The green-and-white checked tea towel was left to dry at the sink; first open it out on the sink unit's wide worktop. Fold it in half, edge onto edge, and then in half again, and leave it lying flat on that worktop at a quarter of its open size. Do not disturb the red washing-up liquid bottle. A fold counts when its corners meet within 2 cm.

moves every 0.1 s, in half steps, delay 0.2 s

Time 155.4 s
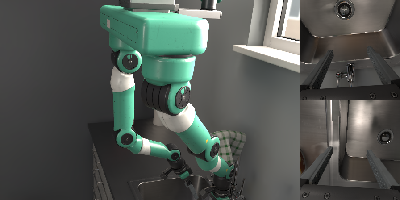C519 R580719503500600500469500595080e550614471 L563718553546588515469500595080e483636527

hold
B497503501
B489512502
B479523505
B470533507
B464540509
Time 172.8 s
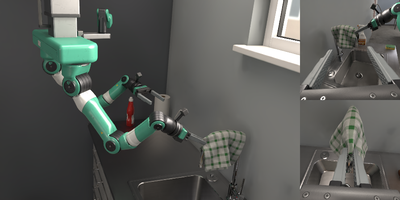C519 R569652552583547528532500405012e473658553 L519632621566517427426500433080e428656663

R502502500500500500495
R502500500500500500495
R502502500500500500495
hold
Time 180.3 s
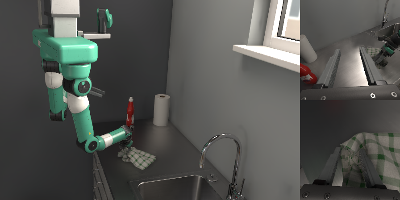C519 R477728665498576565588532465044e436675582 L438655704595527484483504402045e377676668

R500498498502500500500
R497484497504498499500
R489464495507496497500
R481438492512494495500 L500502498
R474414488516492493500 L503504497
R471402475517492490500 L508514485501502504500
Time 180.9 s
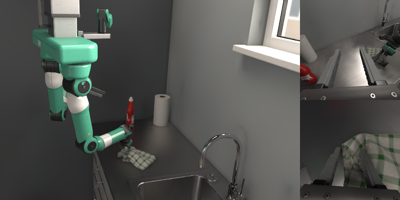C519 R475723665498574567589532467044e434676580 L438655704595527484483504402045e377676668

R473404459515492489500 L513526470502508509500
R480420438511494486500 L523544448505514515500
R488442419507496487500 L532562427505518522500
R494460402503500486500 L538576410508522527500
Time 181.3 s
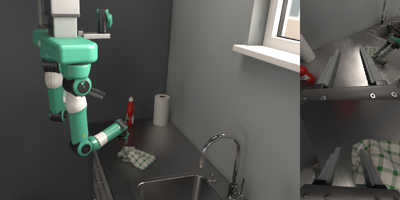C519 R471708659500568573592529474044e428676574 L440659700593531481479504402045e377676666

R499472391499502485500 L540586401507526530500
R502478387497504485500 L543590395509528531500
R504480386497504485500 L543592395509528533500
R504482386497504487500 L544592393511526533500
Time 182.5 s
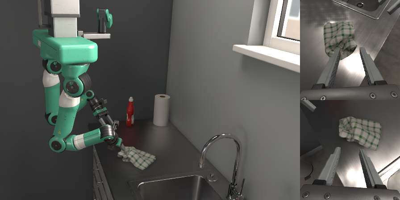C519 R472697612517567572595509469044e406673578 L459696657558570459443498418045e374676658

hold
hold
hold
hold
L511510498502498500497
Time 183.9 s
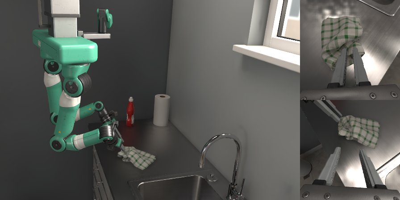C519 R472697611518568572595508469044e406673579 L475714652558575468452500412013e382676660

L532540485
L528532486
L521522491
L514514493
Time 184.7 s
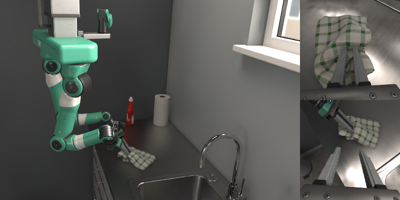C519 R472697611518568572595508469044e406673579 L484725648558576470454500411013e388675660

hold
L502504500
L502508500
L502510499
L502508499
hold
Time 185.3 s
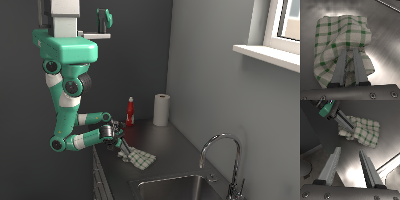C519 R472697611518568572595508469044e406673579 L485726648558575470454500411013e388675660

hold
L500500500
hold
L500502500
hold
L495502497
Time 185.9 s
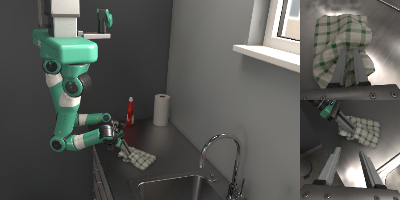C519 R472697611518568572595508469044e406673579 L485726648558575470454500411013e389675660

L489502495
L480502491
L472502487
L464502485
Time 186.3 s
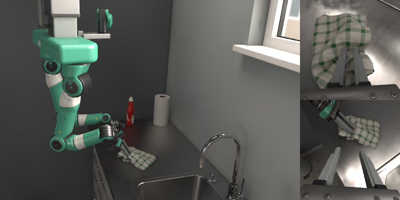C519 R472697611518568572595508469044e406673579 L483726648558575470454500411013e387676660

L461502483
L457502482
L455502481
L455504481
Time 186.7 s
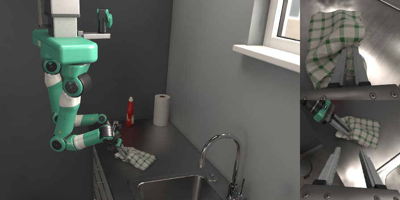C519 R472697611518568572595508469044e406673579 L477727645558576470454500411013e381676659

L459504482
L466502486
L476502490
L487502495
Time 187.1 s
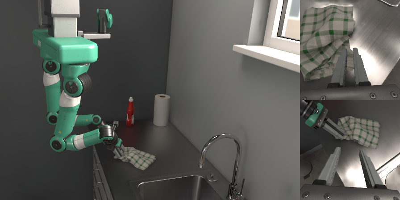C519 R472697611518568572595508469044e406673579 L470727642558576470454500411013e374676659

hold
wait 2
L500494500
L500484500500500500503
L496464501
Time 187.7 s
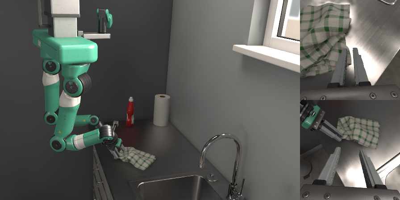C519 R472697611518568572595508469044e406673579 L469728641558576470454500411013e372676659

L491446504500498500511
L481432510
L474426514500500500512
L472434514
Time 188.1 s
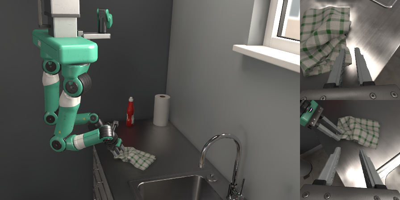C519 R472697611518568572595508469044e406673579 L468721642558576470454500411024e371676659

L477450511
L486470507
hold
hold
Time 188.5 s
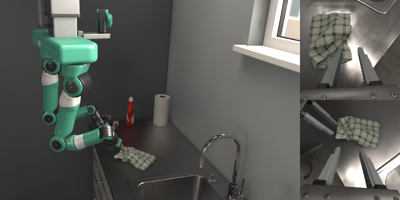C519 R472697611518568572595508469044e406673579 L463711644558575470454500411036e368676658

L500500500
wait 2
L510508502
L522516503499502498497
L541530508499504498500
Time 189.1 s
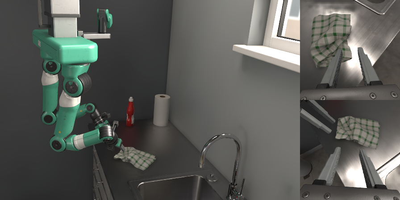C519 R472697611518568572595508469044e406673579 L463710644558576470454500411036e368676658

L557542509499506498500
L564550509499506498500
L561554504
L548554499
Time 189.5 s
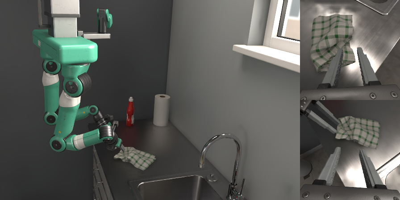C519 R472697611518568572595508469044e406673579 L470715645558575468452500412033e376676659

L536550494
L527542490
L519536490
L514526491
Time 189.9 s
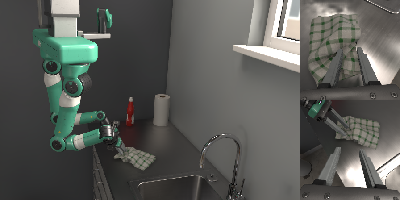C519 R472697611518568572595508469044e406673579 L478725645558574467451500413033e382676660

L510518494
L507510497
hold
hold
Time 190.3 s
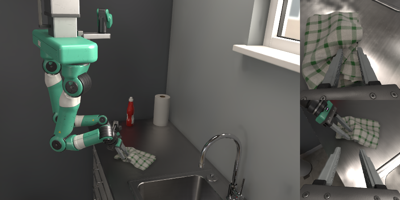C519 R472697611518568572595508469044e406673579 L480728644559574467451500413033e384676660

hold
hold
L500500498500502500491
L503500497500502500483
L505500497
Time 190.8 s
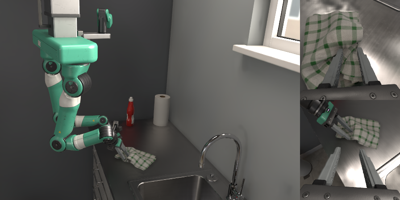C519 R472697611518568572595508469044e406673579 L481729643559574467451500413032e384676660

L505502497500500500500
hold
L502500499
hold
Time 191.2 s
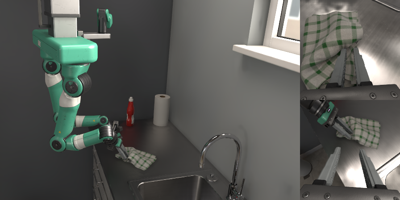C519 R472697611518568572595508469044e406673579 L481729643558574467451500413016e385676660

L502500500500500500492
hold
hold
L500500500500500500503
L500500500500500500495
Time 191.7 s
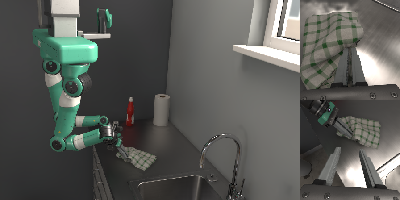C519 R472697611518568572595508469044e406673579 L482729643558574467451500413006e385676660

hold
hold
hold
hold
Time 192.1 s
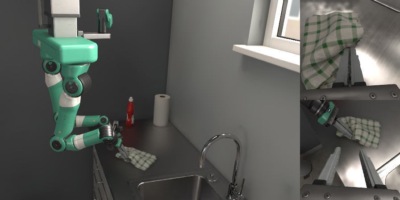C519 R472697611518568572595508469044e406673579 L482729643559574467451500413003e385676660

L500502500
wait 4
L493498496
L485492494
L472478487
L461464481
L457448475
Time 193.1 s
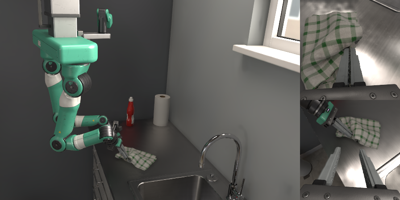C519 R472697611518568572595508469044e406673579 L479727642559574467451500413002e383676659

L455438473
L463442475
L472456481
L484474490
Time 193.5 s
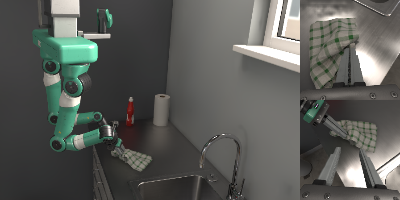C519 R472697611518568572595508469044e406673579 L472718638559574467451500413002e376676659

hold
hold
hold
hold
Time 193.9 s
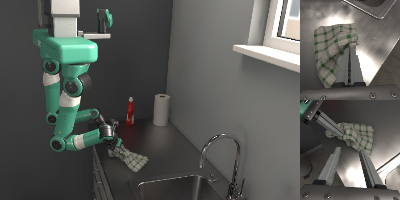C519 R472697611518568572595508469044e406673579 L470715637558574467451500413002e374676659

hold
hold
L502500499
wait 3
L500492500499500498500
L500482500497500495500
L498466501494500490500
